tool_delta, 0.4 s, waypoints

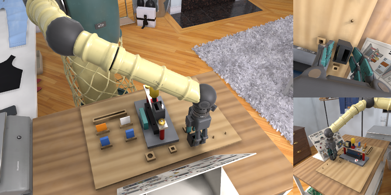R 166 820 554, -1 100 0, 32 0 -95, 56. Base. Camera 894, -3 73 69, 100 4 0

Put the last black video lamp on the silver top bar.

R500500501500500500455 B500500500
